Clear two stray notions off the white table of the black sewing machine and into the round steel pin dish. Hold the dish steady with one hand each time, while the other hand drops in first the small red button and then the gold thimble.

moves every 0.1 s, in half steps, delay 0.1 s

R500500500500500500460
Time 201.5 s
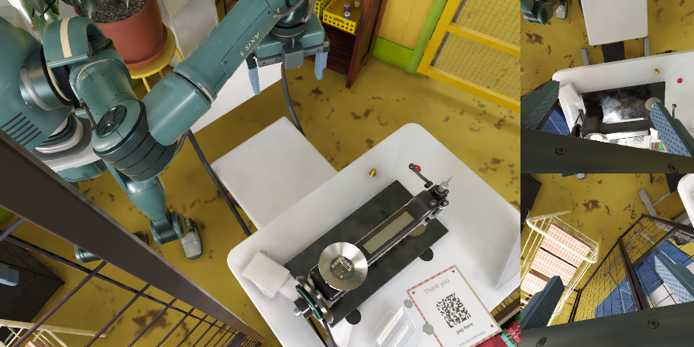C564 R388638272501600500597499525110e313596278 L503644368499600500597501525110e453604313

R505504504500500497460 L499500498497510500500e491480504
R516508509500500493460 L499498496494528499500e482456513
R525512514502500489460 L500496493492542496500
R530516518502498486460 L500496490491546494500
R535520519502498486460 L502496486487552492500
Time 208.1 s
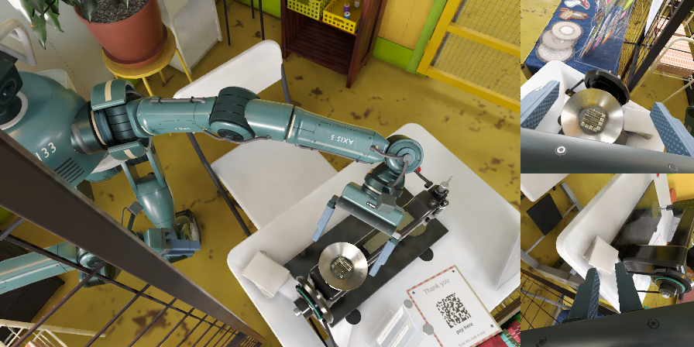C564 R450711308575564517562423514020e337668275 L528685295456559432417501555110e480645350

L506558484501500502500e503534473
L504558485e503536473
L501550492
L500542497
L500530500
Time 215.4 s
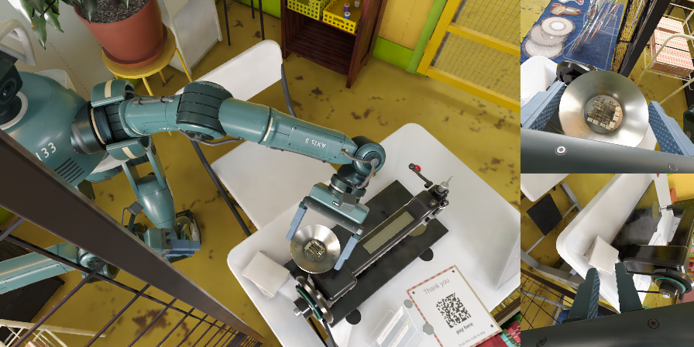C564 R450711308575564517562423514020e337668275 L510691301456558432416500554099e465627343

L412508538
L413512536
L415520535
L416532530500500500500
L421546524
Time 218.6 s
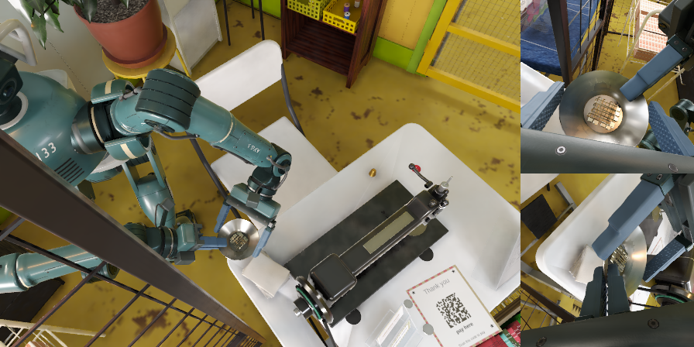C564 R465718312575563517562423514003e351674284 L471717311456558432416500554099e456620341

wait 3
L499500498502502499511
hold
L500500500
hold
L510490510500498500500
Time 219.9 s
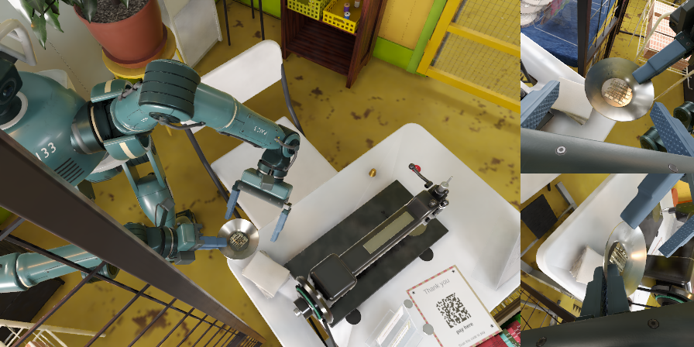C564 R465718312575564517562423514003e351674284 L486714323472562427406498535110e460621347

L624550594512434499500
L623554595513436501500
L623554595513434501500
L626552592513434498500
L629548593513434498500
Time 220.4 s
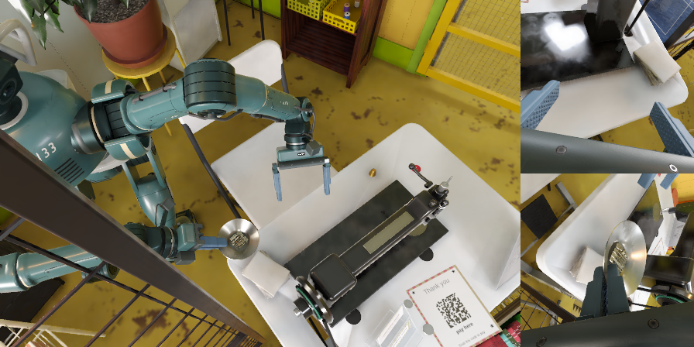C564 R465718312575564517562423514003e351674284 L519727348515571431403497475110e474632355

L632540591514432500500
L637530584507432495500
L643516575496434488500
L648500565488434479500e529542541
L654482549484436474500e523536540
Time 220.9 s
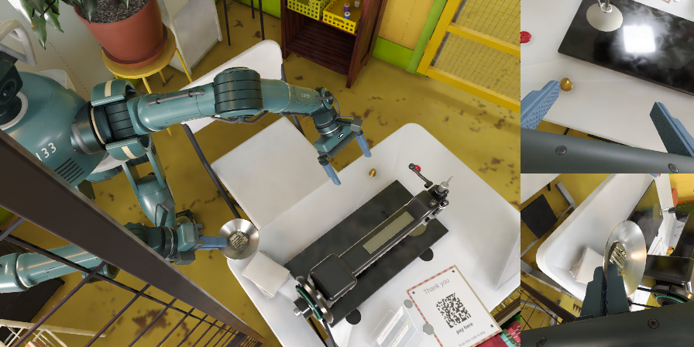C564 R465718312575564517562423514003e351674284 L555735370554571455434502425110e483644363

L646476534483440473500e521540534
L635482525483446475500e521550527
L605502514487460482500e521556529
L571522504
L538524498498494497500
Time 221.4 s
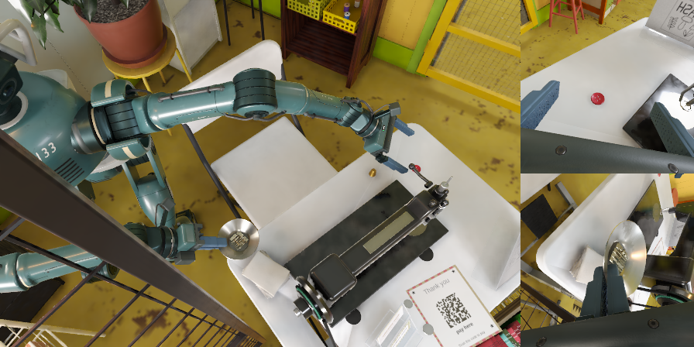C564 R465718312575564517562423514003e351674284 L588733377581554478474501404110e489657372

L516512499
hold
hold
hold
L506518498500500500460
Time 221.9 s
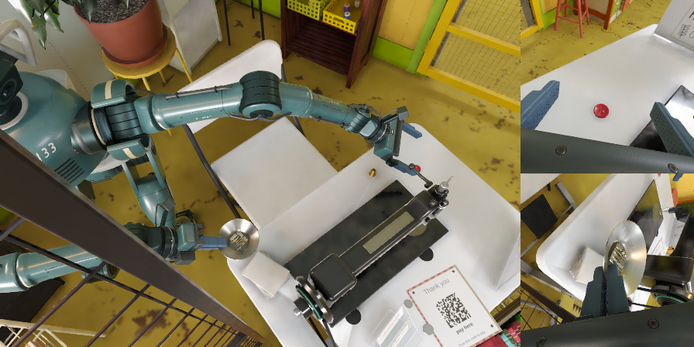C564 R465718312575564517562423514003e351674284 L592736377582553479475500403110e489660373

L512536496500500500460
L516546499500498500460
R500498500 L515542497500498500460
L512534496500500500460
L511528495498500501460e497538544
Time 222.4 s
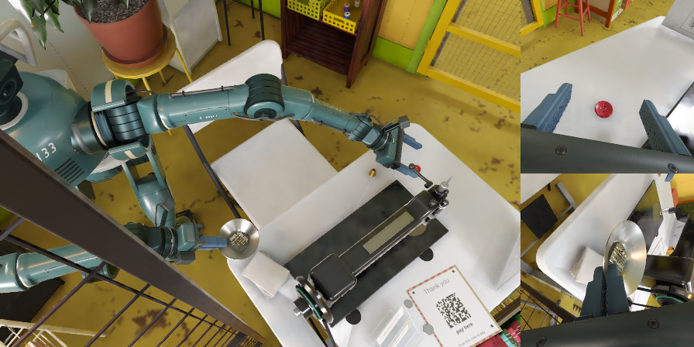C564 R465718312575564517562423514003e351674284 L595746376582553479475500403073e491671380

L508520497500500500467e495532545
L506514498
hold
L502502499
hold
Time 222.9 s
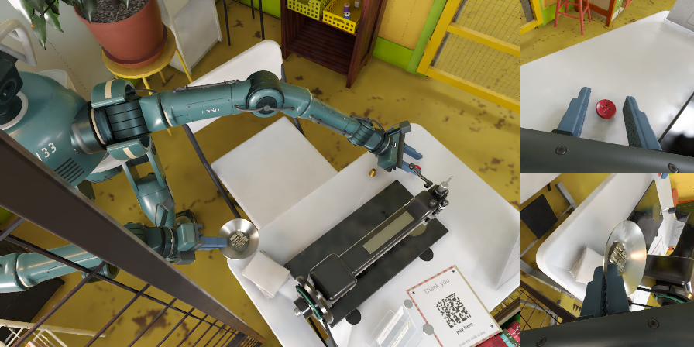C564 R465718312575564517562423514003e351674284 L597749376582553479475501403040e490677387

hold
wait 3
Le499502506
hold
L501502502
L504506499
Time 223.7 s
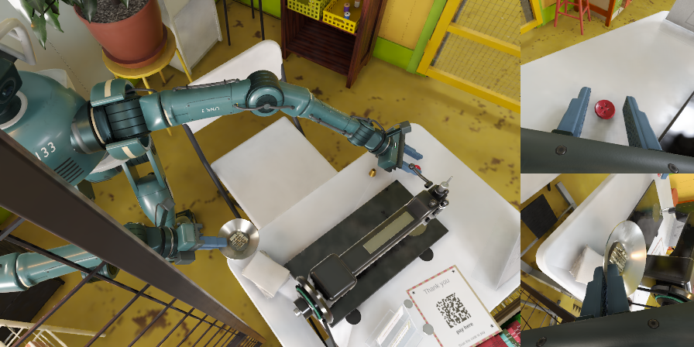C564 R465718312575564517562423514003e351674284 L597749376582553479475501403040e490678388

L503508498
L503510498
L504508499
L504510499
L504510499
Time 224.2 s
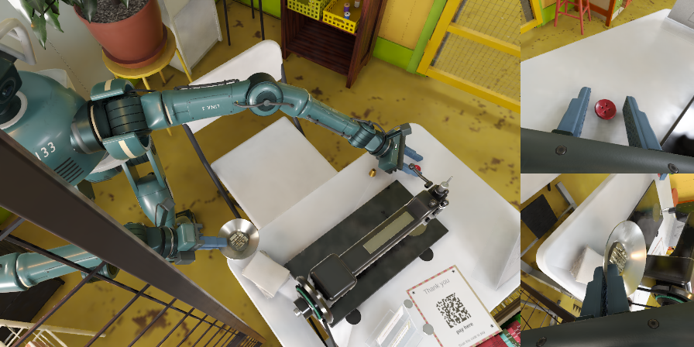C564 R465718312575564517562423514003e351674284 L598752375582553479475501403040e489683391

Re499500498 L504508499
L505510497
R503502500500500500500 L500502500
Re501512502
hold
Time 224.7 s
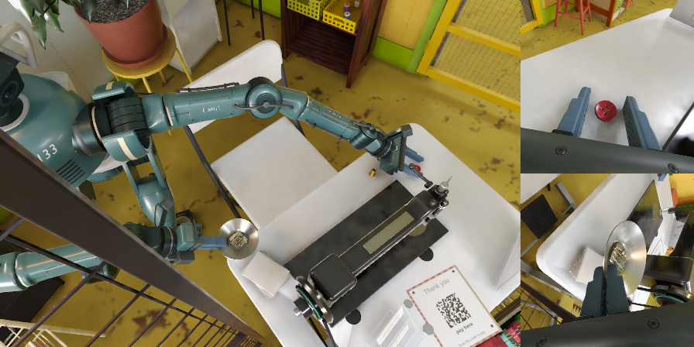C564 R465718312575564517563423514003e351675284 L599752375582553480475501403040e489684391

L497502500
hold
hold
R500500500 L499502498498500501480
hold
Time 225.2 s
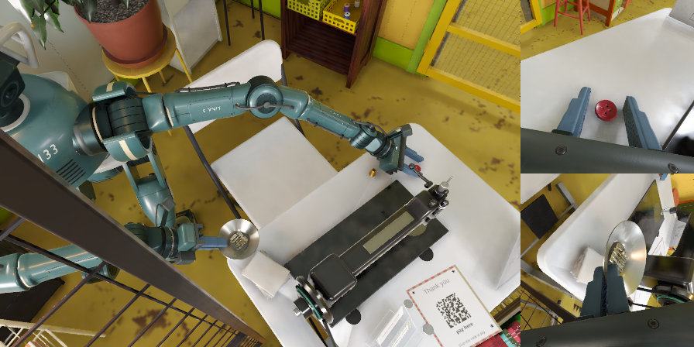C564 R465718312575564517563423514003e351675284 L598752375582553479475501403040e489684391

hold
hold
hold
hold
L499502498500500500493
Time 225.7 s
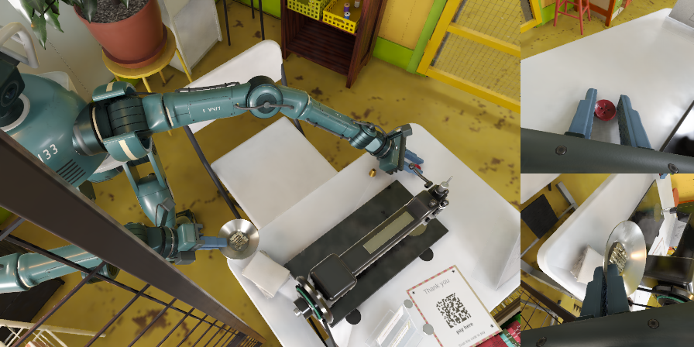C564 R465718312575564517563423514003e351675284 L598752375582553479475500403026e489684391

hold
L499502498500500500504
hold
hold
hold
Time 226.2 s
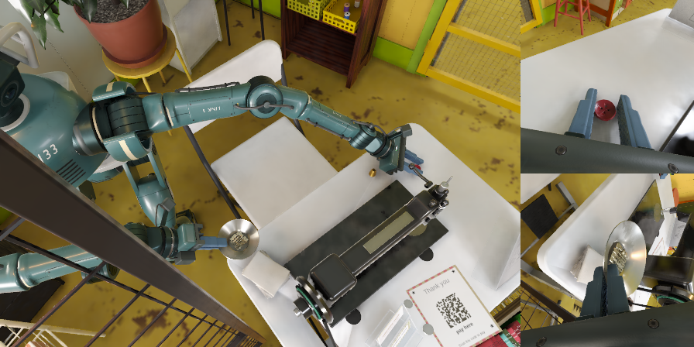C564 R465718312575564517563423514003e351675284 L598752375582553479476500403026e489684391

hold
L493494497498502501500
L489486495
L488478496e507448471
L489476498
L489480498
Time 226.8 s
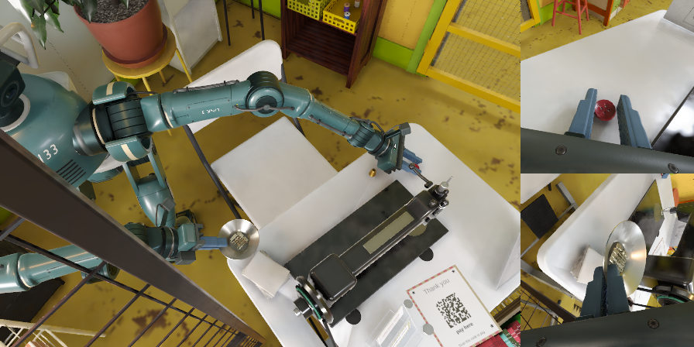C564 R465718312575564517563423514003e351675284 L596749374582553478475500403026e490675386

L489478498500498500500
L489478498
L470470485504512502500
L428454463511536509500e486408434
L389440446517554517500
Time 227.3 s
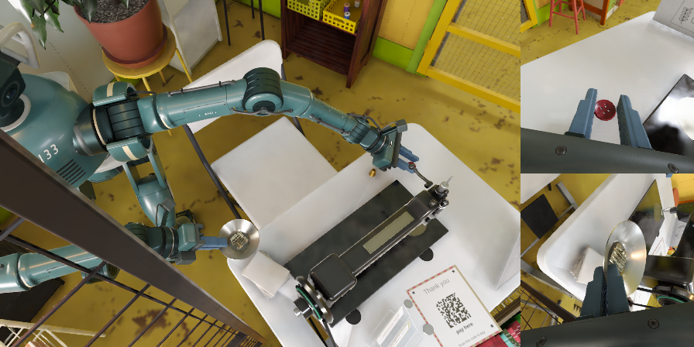C564 R466718312575564517563423514003e351675284 L588741370578556471464503407026e489660376

L366444438519562521500
L361452434519566521500
L359458431519566521500
L356458430521566522500
L354458431521566522500
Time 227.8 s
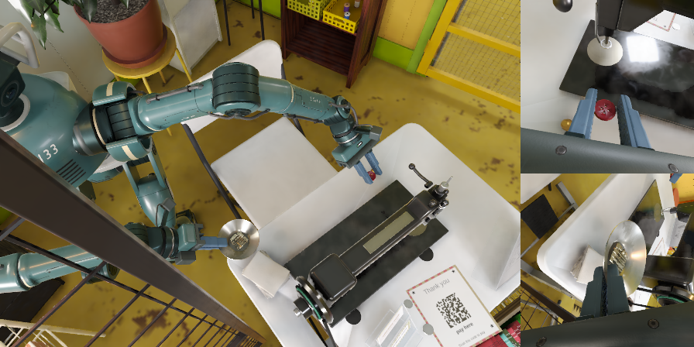C564 R465718312575564517563423514003e351675284 L551727354542574448419506442026e477637358

L355456433513568518500e444442461
L357454432495568511500e449446490
L357450432483568507500e453450506
L357450432479568505500
L355448433479568505500e454464491
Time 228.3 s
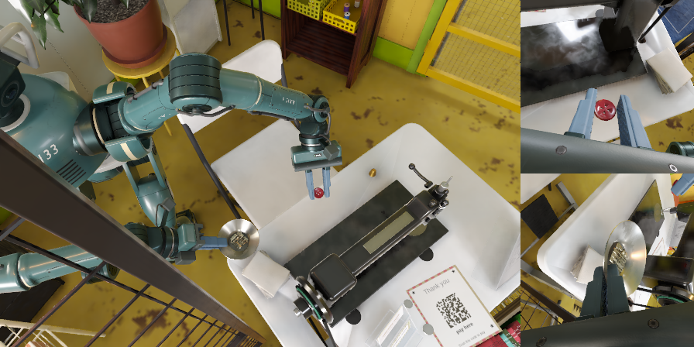C564 R465718312575564517563423514003e351675284 L514714336500574432400498498026e463622353

L355450433477568506500e455472478
L359456435477566506500e459476483
L371464441479562505500
L395478451483550504500
L428500463490530502500
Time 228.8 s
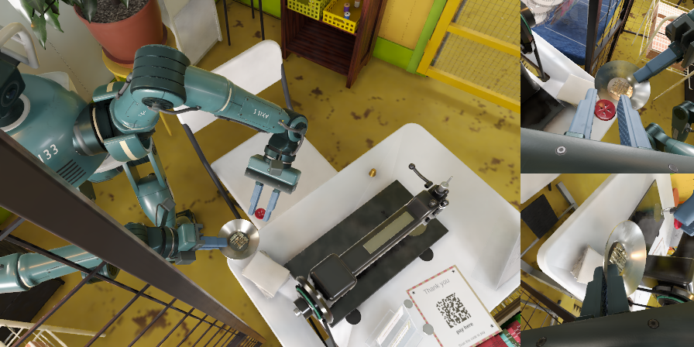C564 R465718312575564517563423514003e351675284 L480704320460560431413499550026e452616349

L458512475496514501500
L482508488
hold
hold
hold
L496516481e518500490
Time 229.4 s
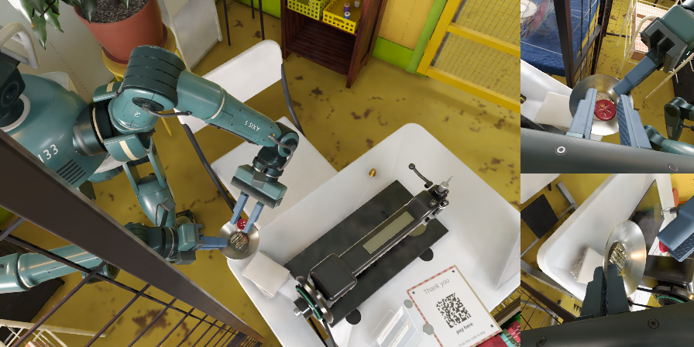C564 R465718312575564517563423514003e351675284 L475705317455559432417500555026e451616348

L491532462
L490542461
L490542472
L495532486
L499524496
